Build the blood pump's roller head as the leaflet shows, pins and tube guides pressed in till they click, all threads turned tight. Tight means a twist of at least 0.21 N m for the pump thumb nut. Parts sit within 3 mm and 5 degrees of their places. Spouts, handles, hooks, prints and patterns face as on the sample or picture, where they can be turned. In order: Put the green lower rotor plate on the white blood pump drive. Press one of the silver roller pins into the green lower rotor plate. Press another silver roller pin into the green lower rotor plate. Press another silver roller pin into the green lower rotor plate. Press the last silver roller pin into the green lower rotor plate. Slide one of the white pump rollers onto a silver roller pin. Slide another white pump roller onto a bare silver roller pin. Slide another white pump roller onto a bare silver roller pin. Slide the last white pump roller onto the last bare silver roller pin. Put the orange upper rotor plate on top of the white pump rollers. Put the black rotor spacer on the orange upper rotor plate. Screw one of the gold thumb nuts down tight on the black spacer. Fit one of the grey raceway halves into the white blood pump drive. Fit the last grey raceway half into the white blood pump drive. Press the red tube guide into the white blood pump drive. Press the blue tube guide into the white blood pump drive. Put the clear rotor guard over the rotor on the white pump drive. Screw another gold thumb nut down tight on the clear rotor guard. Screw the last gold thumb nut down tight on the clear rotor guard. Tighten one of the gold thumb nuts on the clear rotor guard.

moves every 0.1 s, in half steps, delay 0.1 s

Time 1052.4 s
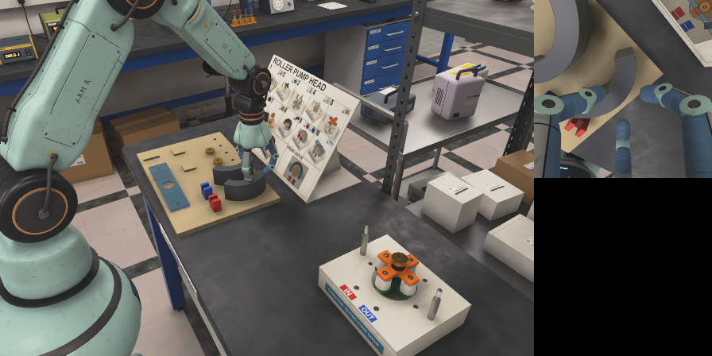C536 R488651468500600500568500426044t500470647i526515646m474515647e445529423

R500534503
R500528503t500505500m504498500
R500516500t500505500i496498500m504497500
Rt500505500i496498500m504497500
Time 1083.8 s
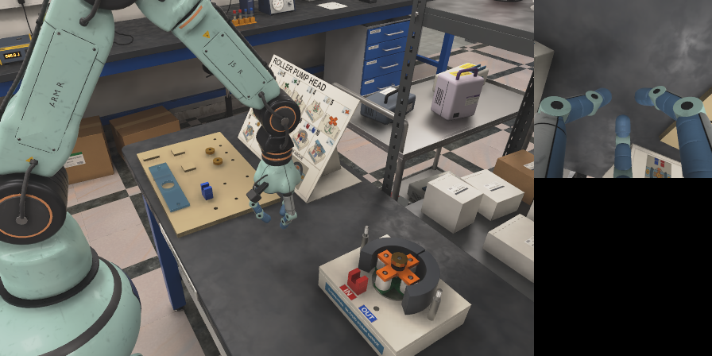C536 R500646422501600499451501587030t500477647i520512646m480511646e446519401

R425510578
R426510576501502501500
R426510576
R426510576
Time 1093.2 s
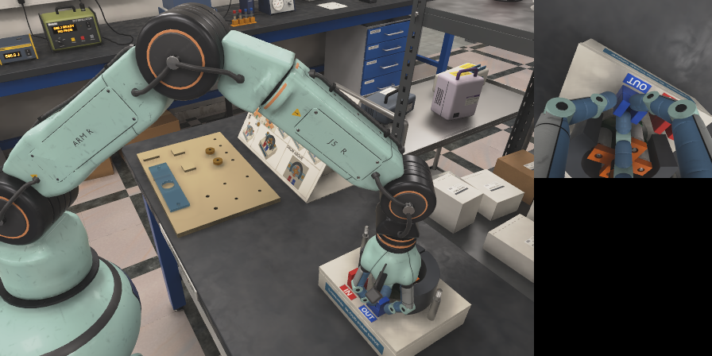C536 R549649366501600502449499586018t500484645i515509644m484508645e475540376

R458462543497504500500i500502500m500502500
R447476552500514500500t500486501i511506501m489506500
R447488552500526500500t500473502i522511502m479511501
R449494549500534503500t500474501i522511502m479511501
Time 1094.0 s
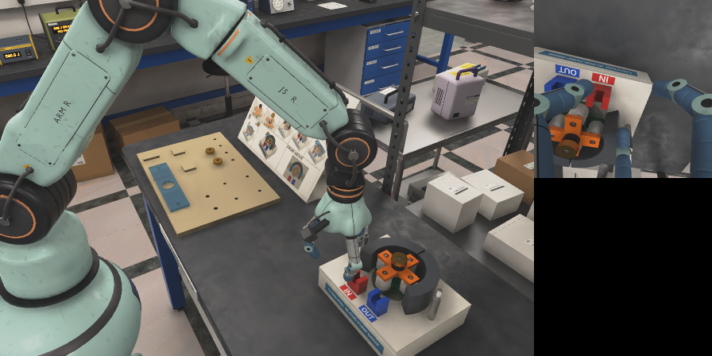C536 R529641386501600501483499599074t500455646i539523647m461523646e459525386

R449504549501538501500
R451504550501538501500
R452504549501536501500
R451506547501536501500
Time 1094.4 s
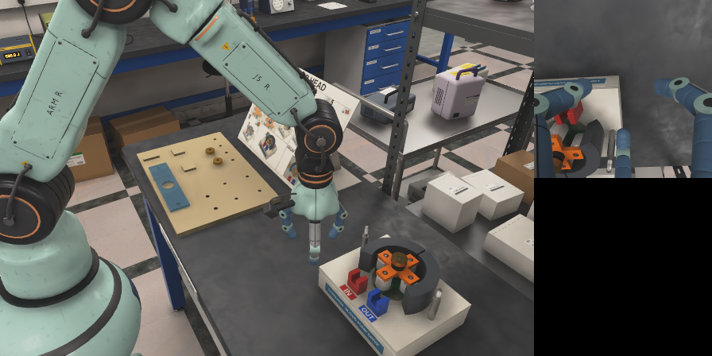C536 R518642397501600501512499599075t500454647i540523646m461523646e452521391

R451506547501536501500
R449504549500538503500
R451504550500538503500
R451506550500538500500
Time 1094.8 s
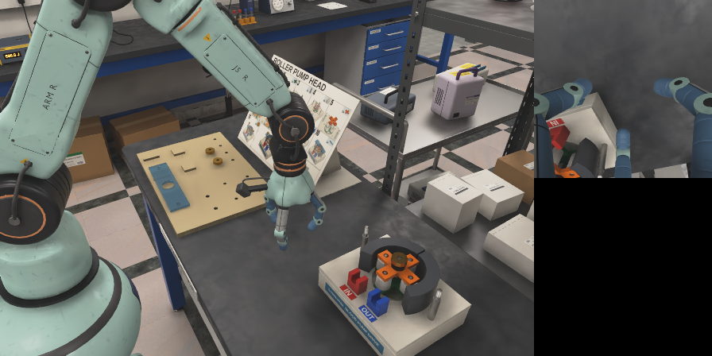C536 R507643407501600500540499592075t500454647i540523646m461523646e446518395

R451506547500536500500
R449506549501536501500
R449504549501538501500
R451506550501538501500
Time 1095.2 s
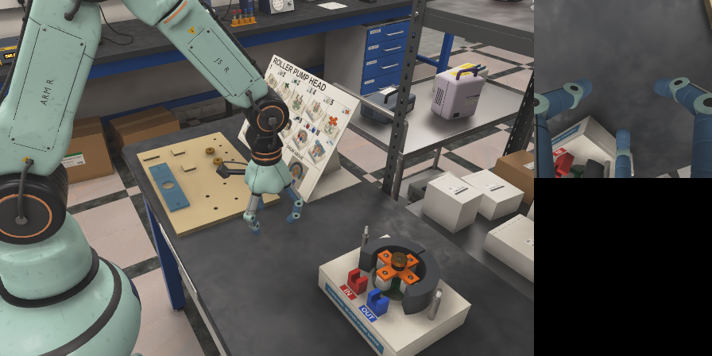C536 R496644418501600500563499578075t500454647i540523646m461523646e441516398

R449506549501538501500
R449506549501538501500
R449504549500538500500
R449504549500538500500
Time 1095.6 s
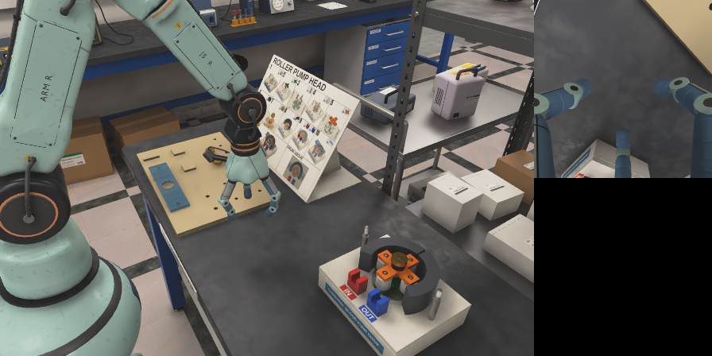C536 R485645429501600500583499556075t500454647i540523646m461523646e437516402

R449506549501538501500
R452506549501538501500
R452506549501538501500
R451506547501536501500
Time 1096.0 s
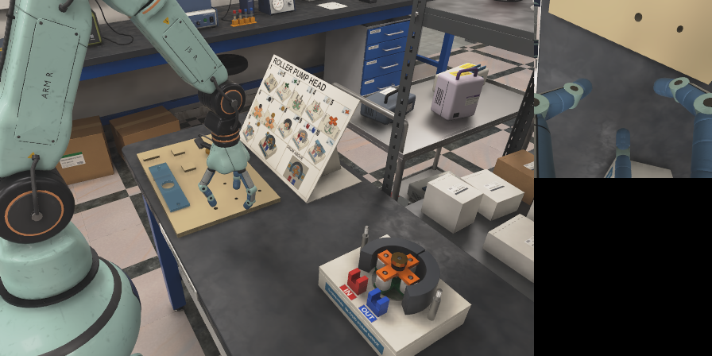C536 R474647440501600500595499530075t500454647i540523646m461523646e433515406

R449506549501538501500
R449506549501538501500
R451506547500536500500
R449506549500538500500
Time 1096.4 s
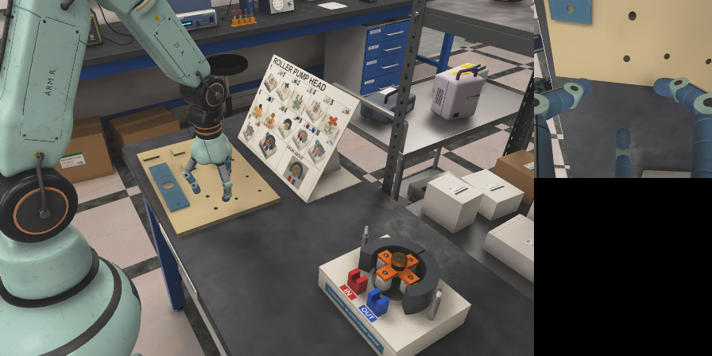C536 R463648450501600500600499502075t500454647i540523646m461523646e430516411

R451504550501538501500
R452504549501536501500
R451506547501538501500
R449506549501538501500
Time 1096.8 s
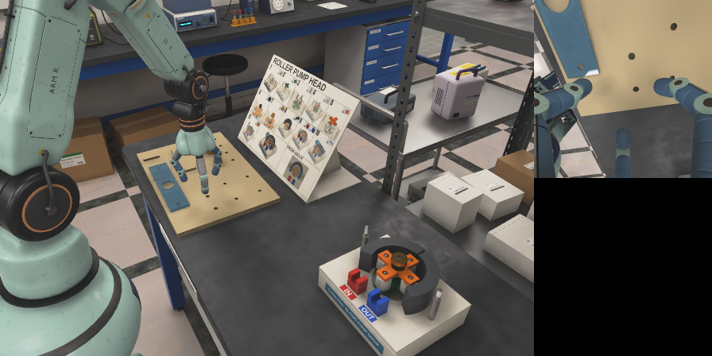C536 R452649461501600500597499474075t500454647i540523646m461523646e426517416

R449506549501538501500
R449506549500538500500
R451506547500538500500
R452504549501536501500
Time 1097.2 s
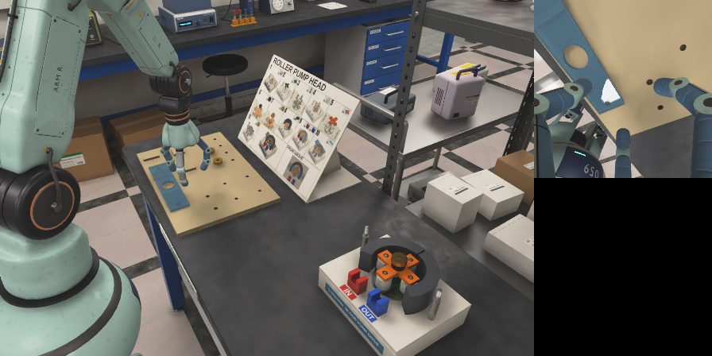C536 R441650472501600499585499447075t500454647i540523646m461523646e423520423

R451506547501538501500
R451508550501538501500
R452508549500536500500
R449510549500538500500
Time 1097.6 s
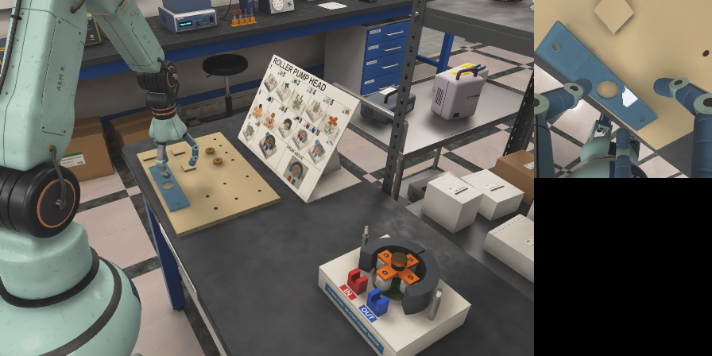C536 R430652483500600500567500426075t500454647i540523646m461523646e419523430

R451512547501538501500
R454516544501528501500
R462522538500512500500
R474518525
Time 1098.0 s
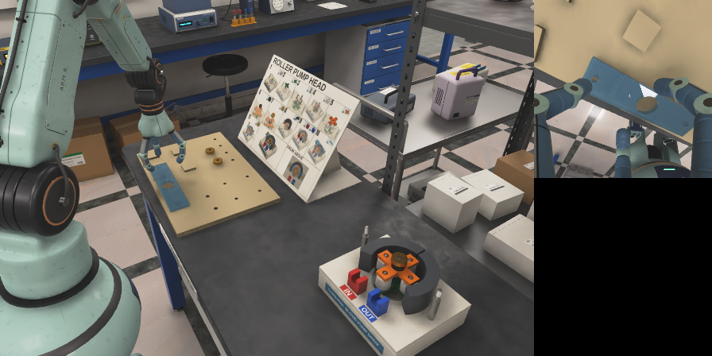C536 R420655493500600499548500412075t500454647i540523646m461523646e415528437

R489508512
hold
R501500499
hold
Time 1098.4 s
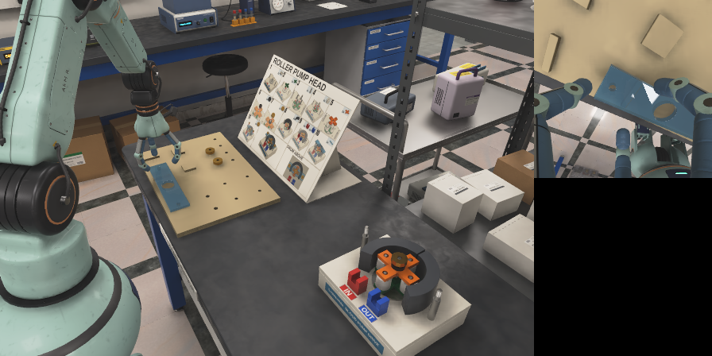C536 R417657495500600499548499412075t500454647i540523646m461523646e414529438

R499510499504500501500
R499528499507500504500
R500538497507500504500t500505500i496498500m504497500
R500540497
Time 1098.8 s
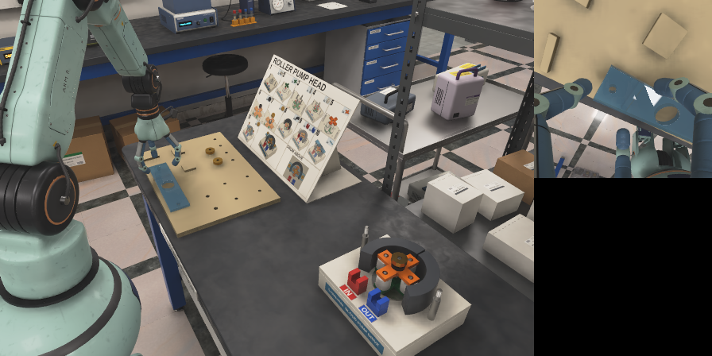C536 R417661495498600503547503412075t500454647i540523646m461523646e415531440

R498530496501500501500t500505500i496498500
R499514499t500505500i496498500m504498500
Rt500505500i496498500m504498500
Rt500505500i496498500m504498500
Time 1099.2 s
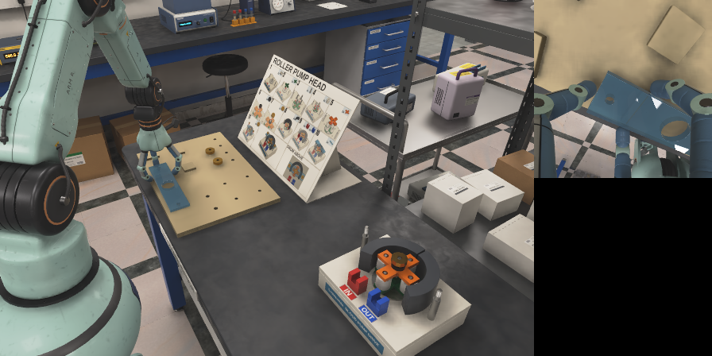C536 R417666495498600504548505412064t500461647i535520647m465520646e415533442

Rt500501500i499500500m504498500
Rt500506498i493496498m507496498
Rt500512497i485491496m514492496
Rt500517495i479488493m520489493
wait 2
R506478497
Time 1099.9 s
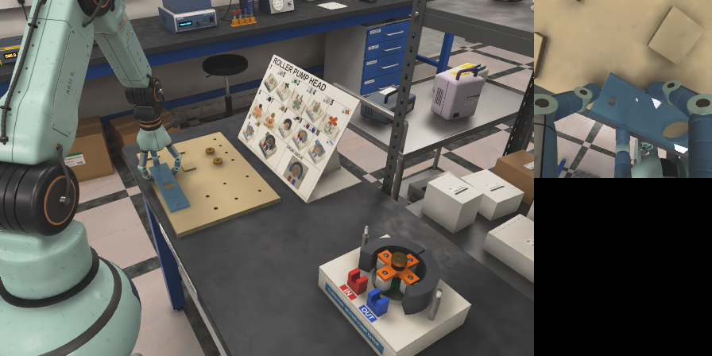C536 R417666495498600504548505412057t500465646i533519646m468518646e415533442

R514456491
R537452472t500514496
R561458455
R577464446
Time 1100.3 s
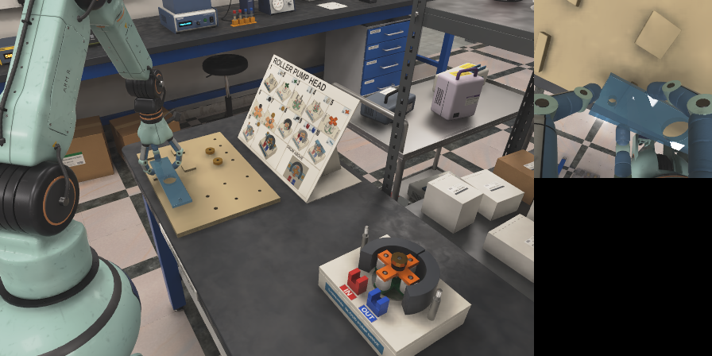C536 R423658490497600504547505412057t500465646i533519646m468518646e418526433

R581474442
R584480439
R584482439497500497500
R584482442
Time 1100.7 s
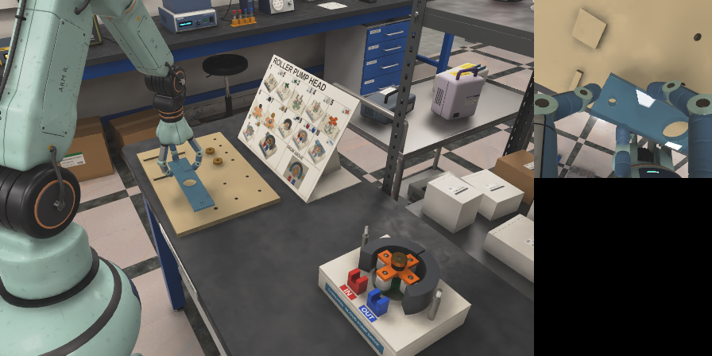C536 R441652477497600505547505412057t500465646i533519646m468518646e425521423

R585484440
R583484440
R584482439497498497500
R585482440
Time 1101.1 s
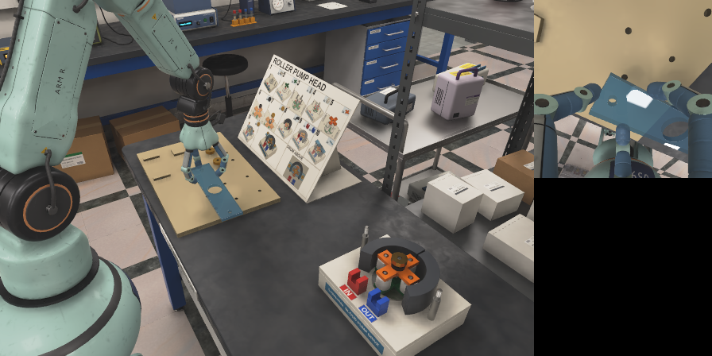C536 R459648464498600504548505412057t500465646i533519646m468518646e431518415

R585484440
R585484440
R585484440
R583484440496500499500
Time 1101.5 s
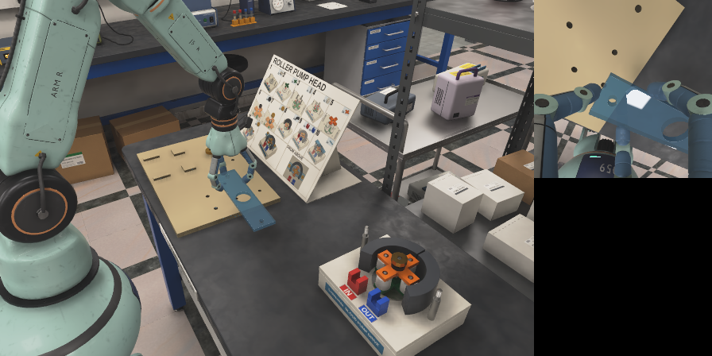C536 R478644451498600504548504413057t500465646i533519646m468518646e437518409

R584484439
R587484439
R585484440
R583484440497498497500
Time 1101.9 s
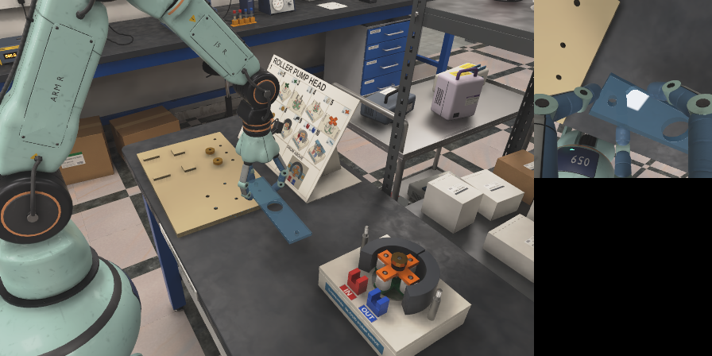C536 R497641437498600502548503413057t500465646i533519646m468518646e444519404

R583484440
R583484440t500513496i480490493m520490493
R585482440
R585484440
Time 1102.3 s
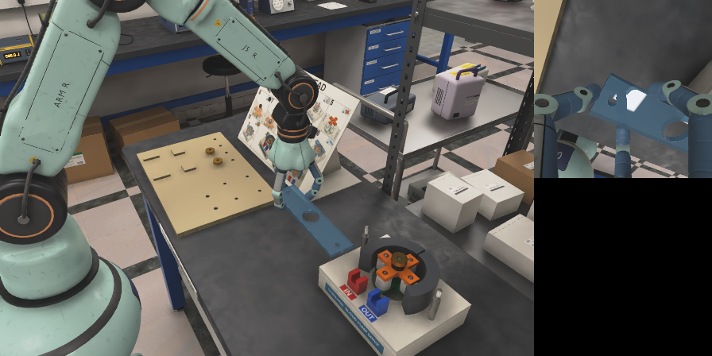C536 R515637424499600502549502413057t500465646i533519646m468518646e452523399

R585484440497500497500
R585484440
R585486440
R583490440499498499500
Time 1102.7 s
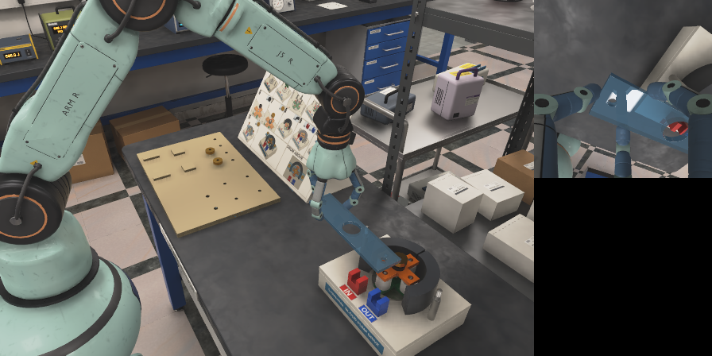C536 R534634411499600501549501413057t500465646i533519646m468518646e462529395

R577494443
R561504455
R544510470
R522508485
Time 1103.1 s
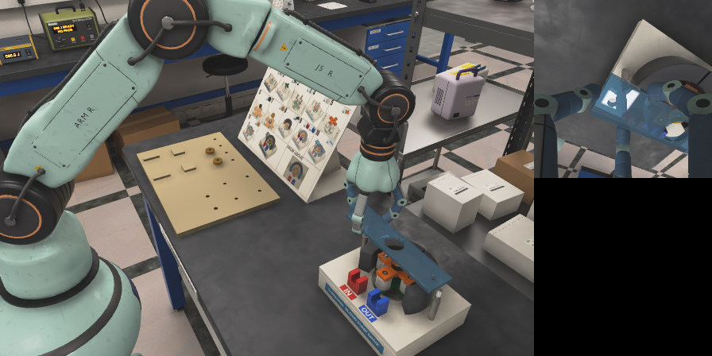C536 R549633399499600501550501413057t500465646i533519646m468518646e471537391

hold
hold
R499498501499500499500
hold
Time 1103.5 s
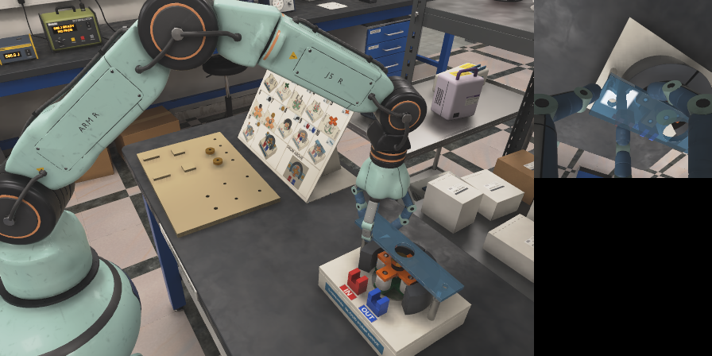C536 R551634398500600500550501413057t500465646i533519646m468518646e472537390

R496500504499500499500
R492502509498500496500i479490493m521491493
R493502507
R499502501
